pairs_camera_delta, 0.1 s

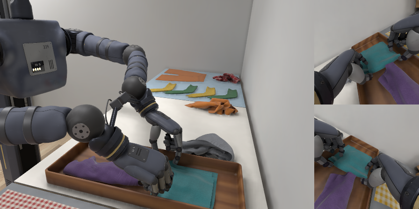R -2 187 534, 16 83 54, 96 -2 -26, 18, tips 15 23 124, 15 70 126, 7 44 75, -10 40 66, -21 39 59. L 27 150 638, 1 100 6, -94 -1 35, 20, tips 15 -22 124, 15 -71 126, 6 -43 74, -10 -40 66, -21 -39 59. Base. Camera 401, 4 -94 -34

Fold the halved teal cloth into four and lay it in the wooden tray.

R: position x=-1 y=+11 z=+4 rotation rx=+0.0 ry=+0.4 rz=+0.2 grip=+1 thumb thumb_x=+0 thumb_y=+0 thumb_z=+0 index index_x=+0 index_y=+0 index_z=+0 middle middle_x=+0 middle_y=+0 middle_z=-1 ring ring_x=+0 ring_y=+0 ring_z=+0 little little_x=+0 little_y=+0 little_z=+0 | L: position x=-1 y=+11 z=+4 rotation rx=-0.1 ry=+0.1 rz=-0.1 grip=+1 thumb thumb_x=+0 thumb_y=+0 thumb_z=+0 index index_x=+0 index_y=+0 index_z=+0 middle middle_x=+0 middle_y=+0 middle_z=+0 ring ring_x=+0 ring_y=+1 ring_z=+0 little little_x=+1 little_y=+0 little_z=+0 | base forward=+0 left=+0 turn_left=+0.0
